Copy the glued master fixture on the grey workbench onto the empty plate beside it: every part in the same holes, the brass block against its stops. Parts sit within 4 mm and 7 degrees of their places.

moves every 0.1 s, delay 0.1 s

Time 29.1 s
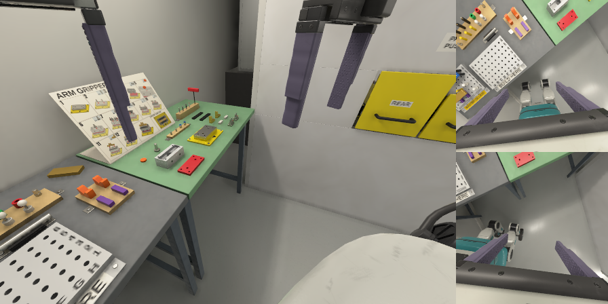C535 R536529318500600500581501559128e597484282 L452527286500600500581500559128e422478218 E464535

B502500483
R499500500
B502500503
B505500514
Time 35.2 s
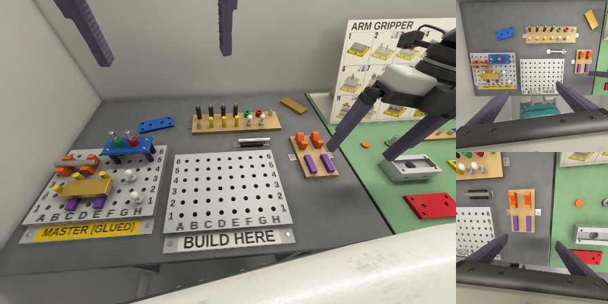C552 R572576309487599491599513493128e630537266 L481521303500600500598500521128e425471255 E488551

R472511509505493494500e484505530
R476507507505494495500e485503525
R481504506505495496500e486499520
R486502504504497497500e490498514
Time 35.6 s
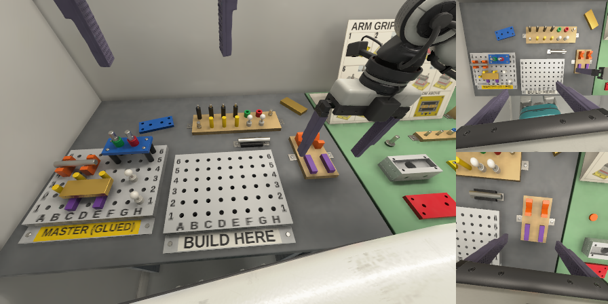C552 R559581313497600496600504503128e623540280 L481521303500600500598500521128e425471255 E488551

R492502502502498498500e493499509
R496501501
hold
hold
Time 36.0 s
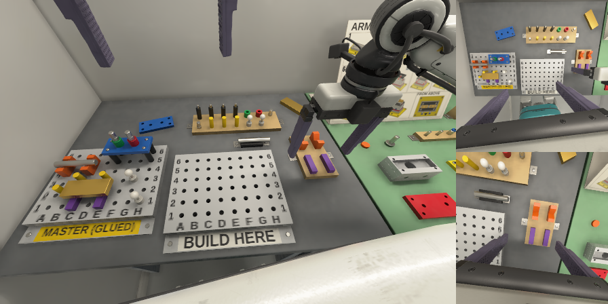C552 R555582314501600500600499507128e619540285 L481521303500600500598500521128e425471255 E488551

hold
R500501500500500500460 L495502503
R500501500500500500460 L488504507
R500502500500500500460 L477508513
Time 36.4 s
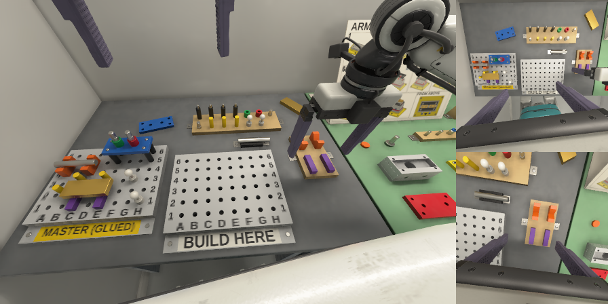C552 R555582314500600500600500507128e619540285 L479522304500600500598500521128e425471255 E488551

R500504500500500500460 L467511518
R500505500500500500460 L459513523
R500506500500500500460 L455515525e479512504
R500507500500500500460 L454515526e481512503
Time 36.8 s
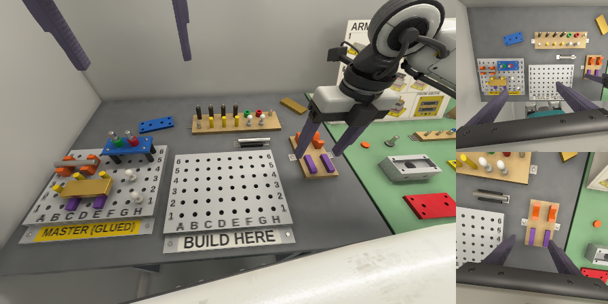C552 R555584314500600500600500507080e620540284 L464527312500600500598500521128e416476257 E488551

R500507500500500500460 L454515526e482513505
R500507500500500500479 L454516526e483514506
R500507500 L454516526e486515507
R500506500 L454515525e489515508
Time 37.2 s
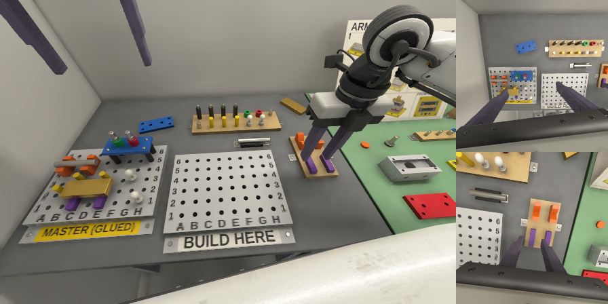C552 R555587314500600500600500507047e620541284 L444534324501600500598500520128e408482260 E488551

R500505500 L455515525e492515509
R500505500 L459514523
R501504500 L465513520
R501503500 L472511517
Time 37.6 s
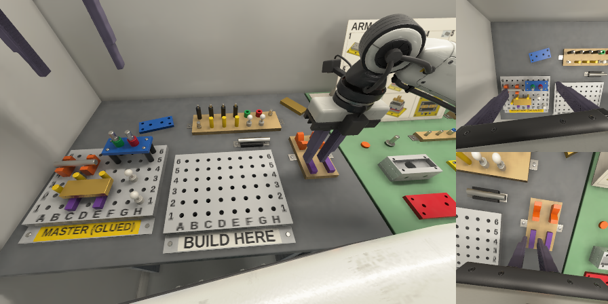C552 R555590314500600500600500507027e620541283 L425540334501600499598500521128e404489264 E488551

R500502500 L478509513
R499502500 L485506509
L491504505
hold
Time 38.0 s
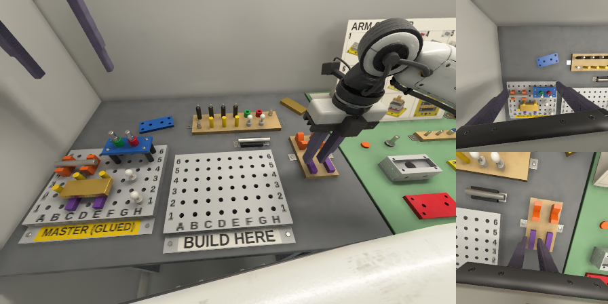C552 R555590314500600500600500507027e621542283 L416543339500600500598500521128e404493267 E488551

L499500501
hold
hold
R501506500
R501512500
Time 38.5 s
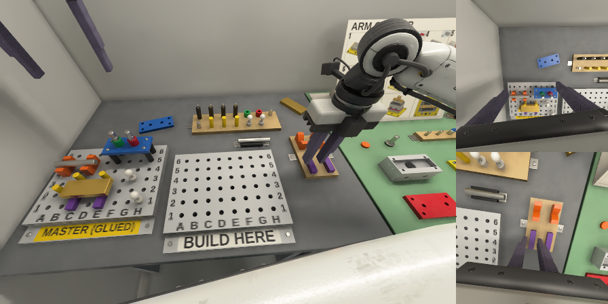C552 R555590314500600500600500507027e621542283 L415544340500600500598500521128e404494267 E488551

R501513500
R500510500
hold
R500501500
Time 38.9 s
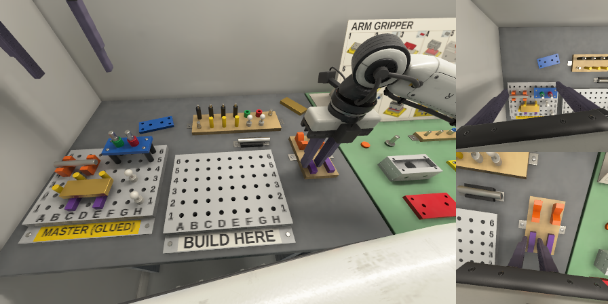C552 R555595314500600500600500507027e621543282 L415544340500600500598500521128e404494267 E488551

R500500500501500500473
hold
hold
hold
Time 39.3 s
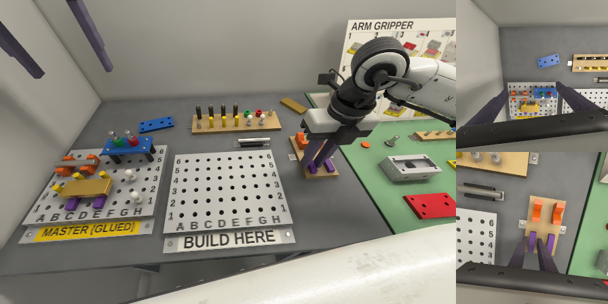C552 R555596314500600500600500507027e621543281 L415544340500600500598500521128e404494267 E488551

hold
hold
R500499500
R500494500
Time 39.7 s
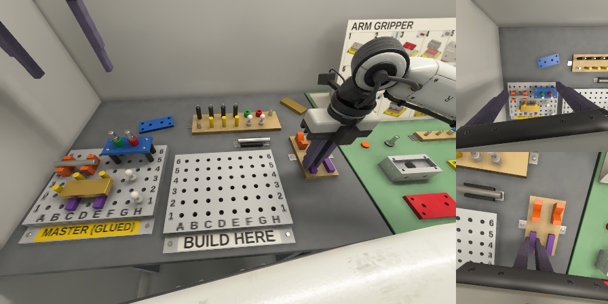C552 R555596314500600500600500507015e621543281 L415544340500600500598500521128e404494267 E488551

R500488500
R499482500
R496477499
R486477494
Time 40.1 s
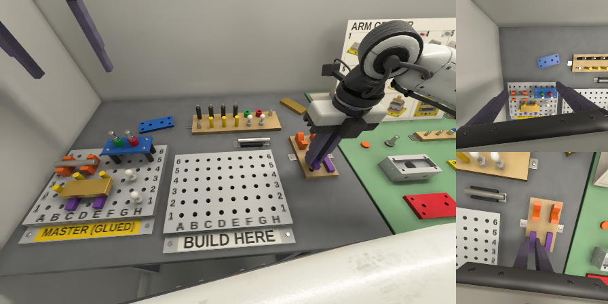C552 R555590314500600501600500507015e621542282 L415544340500600500598500521128e404494267 E488551

R474481488e484491521
R463485484e477484527
R456489481e472478529 Le500499500
R453492479499500501500e467479529 Le501500500
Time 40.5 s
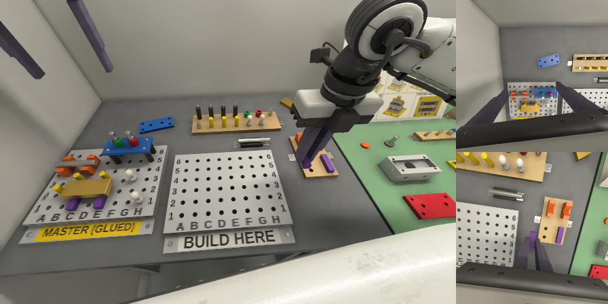C552 R542582309501600501600499507015e614538291 L415544340500600500598500521128e404494267 E488551

R452494479e462480528
R452497479e458481526
R452499479e455486524
R452500479e452491521
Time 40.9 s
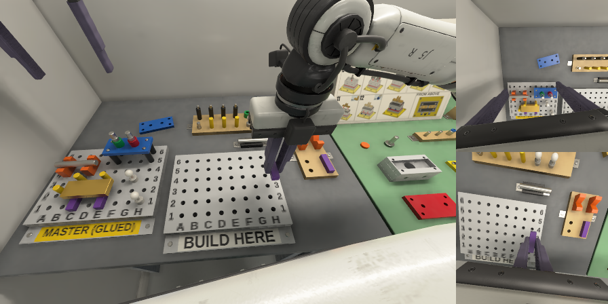C552 R521580299501600500600499507015e597529304 L415544340500600500598500521128e404493267 E488551

R452502480
R453505480
R455506480
R460509482
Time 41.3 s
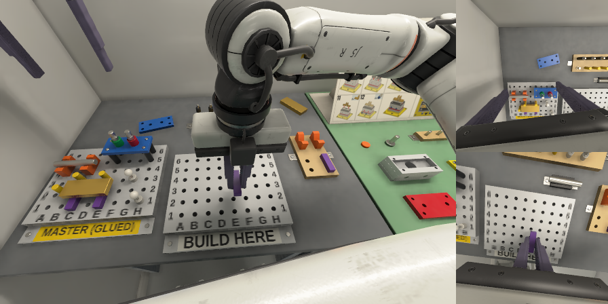C552 R501581290501600500600499507015e574525312 L415543340500600500598500521128e404493267 E488551

R467513486
R477516490
R487517494
R494513498
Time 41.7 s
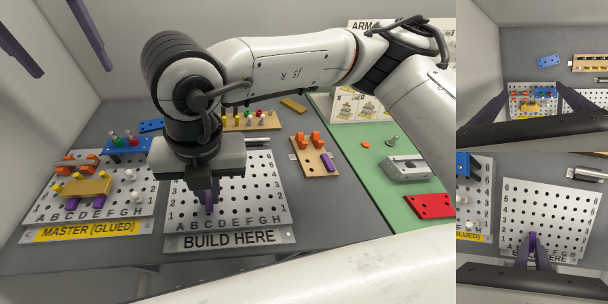C552 R488587285501600500600499507015e557526314 L415543340500600500598500521128e404493267 E488551

R498508500
R500504500
hold
hold
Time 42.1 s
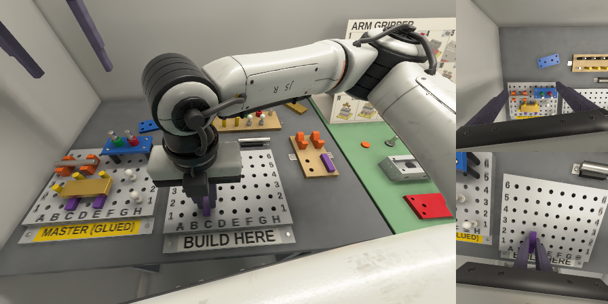C552 R487590284500600500600500507015e556529314 L415543340500600500598500521128e404493267 E488551

R500500500
R500502500
R500504500
R501505500
R501504500
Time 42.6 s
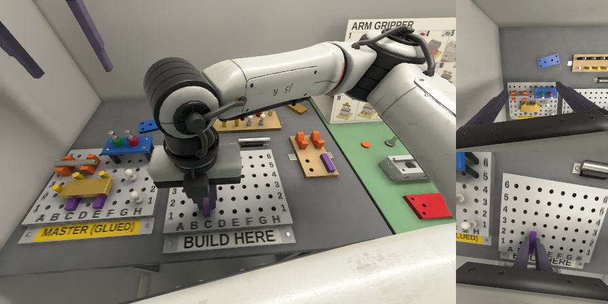C552 R487591284500600500600500507015e556529314 L415543340500600500598500521128e404493267 E488551

R500505500
R500505500
R500505500
R500504500
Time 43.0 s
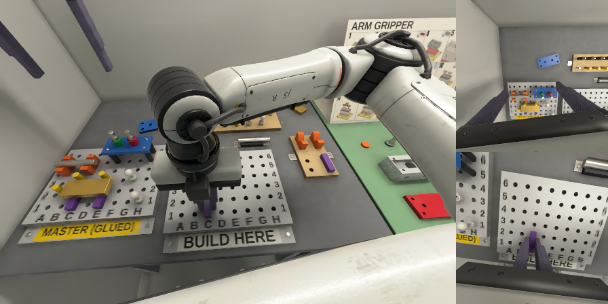C552 R487593284500600500600500507015e556531314 L415543340500600500598500521128e404493267 E488551

hold
hold
R500501500500500500510
R500501500500500500508
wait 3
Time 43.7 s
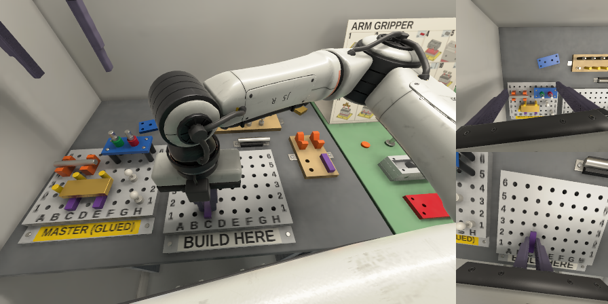C552 R487594284500600500600500507015e556531314 L415543340500600500598500521128e404493267 E488551

hold
R500499500500500500504
R500493500
R501486500
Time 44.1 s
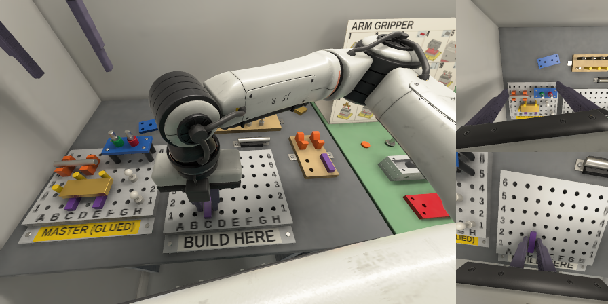C552 R487594284500600500600500507023e556531314 L415543340500600500598500521128e404493267 E488551

R506475502
R514467505
R527467511
R539473515e544487495
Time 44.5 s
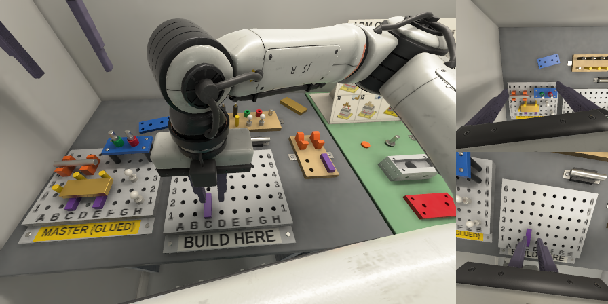C552 R492582286500600500600500507027e559526314 L415543340500600500598500521128e404493267 E488551

R547481518
R550488519
R551494520e559494480
R552498520e558496475
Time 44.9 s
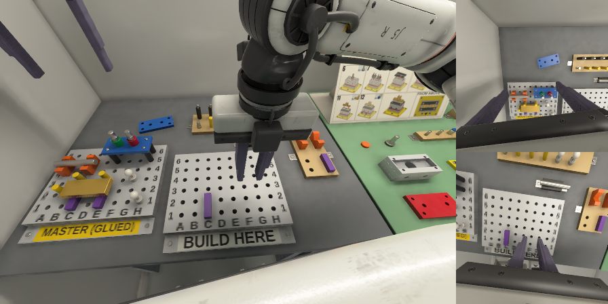C552 R512574294499600500600501507027e581523310 L415543340500600500598500521128e404493267 E488551

R552500520e553504472
R552503520
R552506520
R551509520
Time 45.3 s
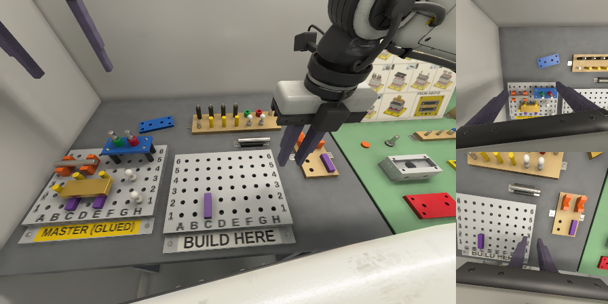C552 R535575303499600500600501507027e606524297 L415544340500600500598500521128e404493267 E488551

R551511520
R549513519
R544516517
R538518515
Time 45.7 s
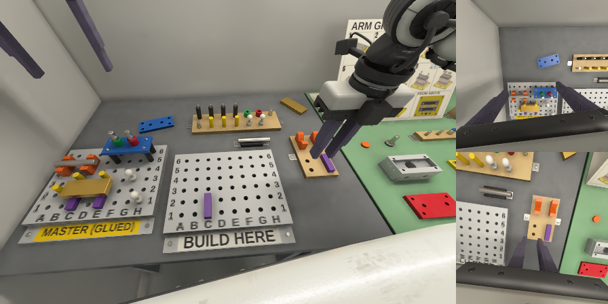C552 R557580311499600500600501507027e622530281 L415543340500600500598500521128e404493267 E488551

R527519510
R516519506
R507515503
R502510501
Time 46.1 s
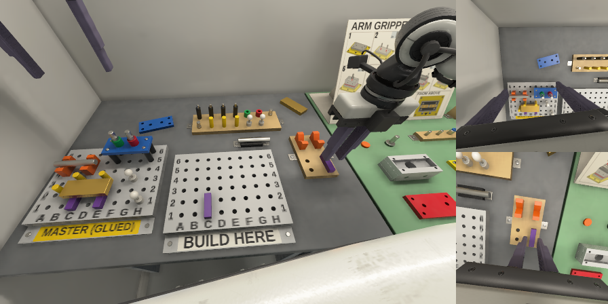C552 R567588315500600500600500507027e628533272 L415543340500600500598500521128e404493267 E488551

R500505500
hold
hold
R499506501
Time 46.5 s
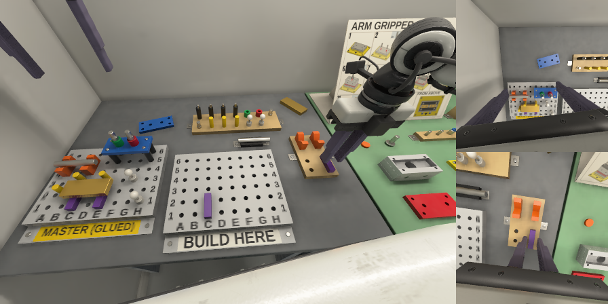C552 R568590315500600500600500507027e628534271 L415543340500600500598500521128e404493267 E488551

R499512501
R500513500
R500510499
R500506500
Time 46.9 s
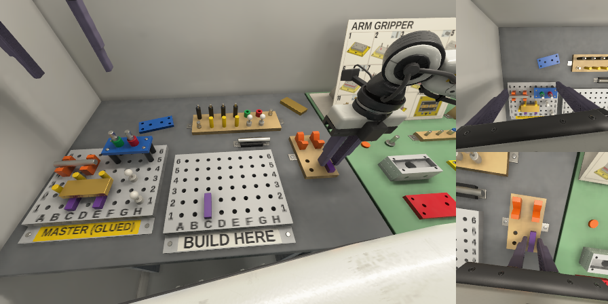C552 R567595315500600500600500507027e628534271 L415543340500600500598500521128e404493267 E488551

hold
hold
R500499500500500500473
hold
R500500500
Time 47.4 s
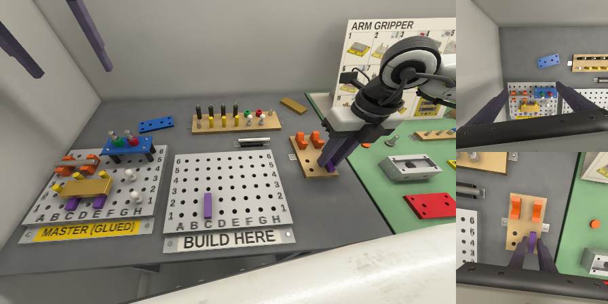C552 R567596315500600500600500507027e628535271 L415543340500600500598500521128e404493267 E488551

hold
hold
hold
R500499500
R500495500
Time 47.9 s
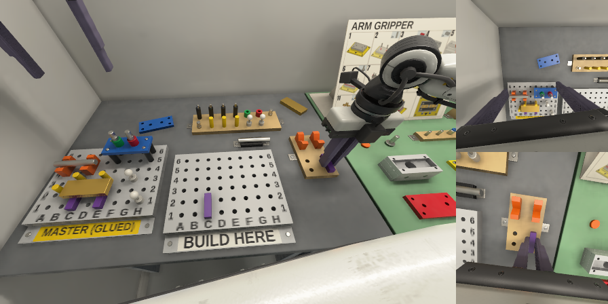C552 R567596315500600500600500507015e628535271 L415543340500600500598500521128e404493267 E488551

R500489500
R499482500
R496477499
R487479494e494493510
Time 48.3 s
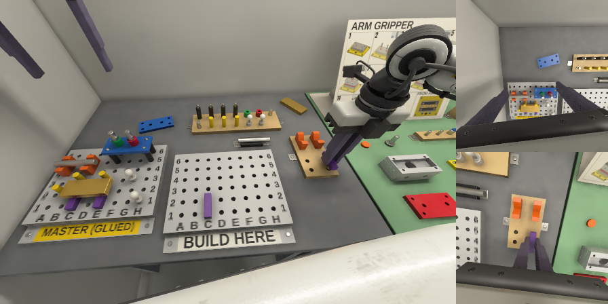C552 R567591315500600500600500507015e628534272 L415543340500600500598500521128e404493267 E488551

R476483489e490491516
R465487484
R457491480
R454495479
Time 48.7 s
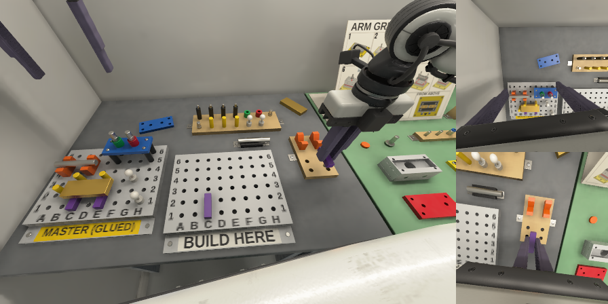C552 R557583311500600501600500507015e624531279 L415544340500600500598500521128e404493267 E488551

R453497479
R453499479
R453501478e461492533
R453502479e457491531
